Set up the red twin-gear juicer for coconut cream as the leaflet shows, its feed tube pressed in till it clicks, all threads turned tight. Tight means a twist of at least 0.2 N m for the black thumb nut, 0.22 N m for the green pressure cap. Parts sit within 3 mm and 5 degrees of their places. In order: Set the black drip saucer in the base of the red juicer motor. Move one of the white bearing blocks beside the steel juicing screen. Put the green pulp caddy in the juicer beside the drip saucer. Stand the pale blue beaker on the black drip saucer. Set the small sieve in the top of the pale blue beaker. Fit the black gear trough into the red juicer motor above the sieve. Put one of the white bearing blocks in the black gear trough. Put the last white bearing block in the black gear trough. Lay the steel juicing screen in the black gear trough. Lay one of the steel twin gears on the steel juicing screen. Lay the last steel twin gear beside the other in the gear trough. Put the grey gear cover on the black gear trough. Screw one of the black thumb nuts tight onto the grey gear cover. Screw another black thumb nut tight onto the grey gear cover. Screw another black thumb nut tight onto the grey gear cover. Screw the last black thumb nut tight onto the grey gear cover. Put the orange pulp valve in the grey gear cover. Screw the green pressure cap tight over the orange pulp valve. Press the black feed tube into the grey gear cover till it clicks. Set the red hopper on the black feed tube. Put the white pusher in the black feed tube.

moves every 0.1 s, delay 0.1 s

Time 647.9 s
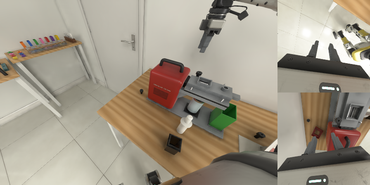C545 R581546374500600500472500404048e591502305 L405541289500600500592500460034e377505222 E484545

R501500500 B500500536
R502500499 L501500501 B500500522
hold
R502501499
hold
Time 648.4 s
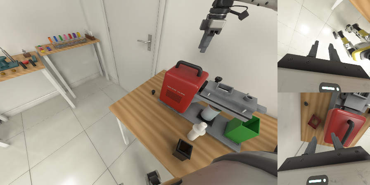C545 R582546374500600500471500404048e594502303 L405541289500600500592500460034e377505225 E484545

hold
L500500500
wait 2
E496500
E477500
E446500
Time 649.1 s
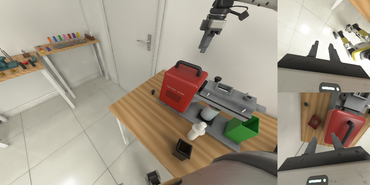C545 R580546374500600500472500404048e593502304 L405541288500600500592500461034e377505224 E483545

E414500
E395500
E396500
E417500
E450500
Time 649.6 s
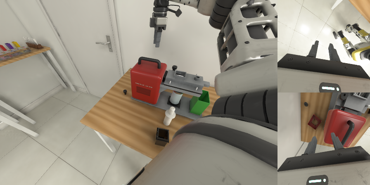C545 R508546394500600500518500402048e550502337 L388541239500600500600500505034e392505170 E457545

hold
hold
hold
hold
hold
hold
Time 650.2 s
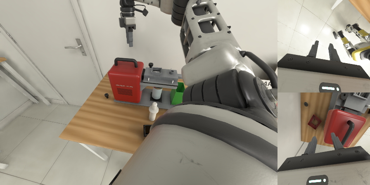C545 R487546394500600500530500405048e537502342 L388541225500600500598500518034e400505157 E450545

R504506505499504502500
R508514510499509505500
R514525517498514508500e516519505
R518532523498517510500e518523505
R520535525499519511500e520523504
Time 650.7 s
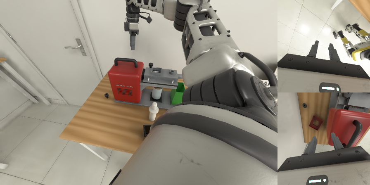C545 R493555401489599498511500401048e542509344 L388541225500600500598500518034e400505157 E450545

R517534523500519511500
R515533521501519511500
R515533520502519511500
R514534520503519511500
R514534520503519511500
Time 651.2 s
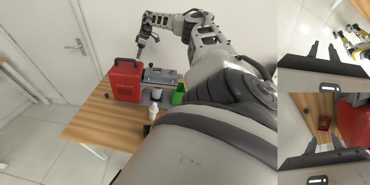C545 R502576413468594509472500404048e552519345 L388541225500600500598500518034e400505157 E450545

R514534519504519510500
R514535519504519510500
R514536520505518510500
R515537521506518509500
R516539521507519508500
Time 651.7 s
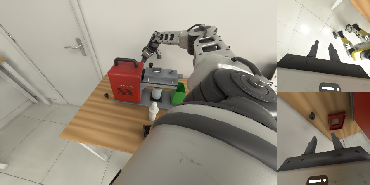C545 R509593423459587528444500417048e559528344 L388541225500600500598500518034e400505157 E450545

R515540520507517507500
R510536514505512505500
R504529507503506503500
R501516502
hold
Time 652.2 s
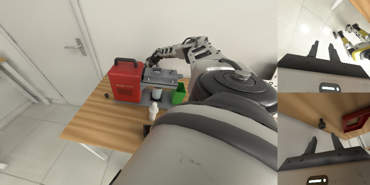C545 R513610429459581542429500430048e557536344 L388541225500600500598500518034e400505157 E450545

R500500500500500500500
hold
hold
R499508499500501500500
R498516499500503500500
R499524499
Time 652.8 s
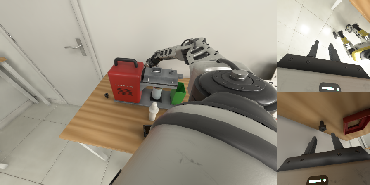C545 R513614429460581543427500431048e556537344 L388541225500600500598500518034e400505157 E450545

R500526500
R501519500
R500509500
hold
hold
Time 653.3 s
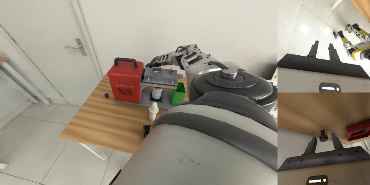C545 R513621429460581543427500431048e552542344 L388541225500600500598500518034e400505157 E450545

hold
R500500500500500500460
R500500500500500500460
R500500500500500500460
R500500500500500500490
R500500500500500500490
R500500500500500500490
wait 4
R500485499500499500500
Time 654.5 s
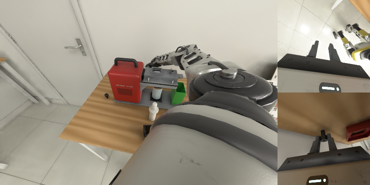C545 R513621429460581543427500431025e552542344 L388541225500600500598500518034e400505157 E450545

R500469497500498500500
R501453491500495500500
R501444484500492500500
R501439481499490500500
R500438480499488500500
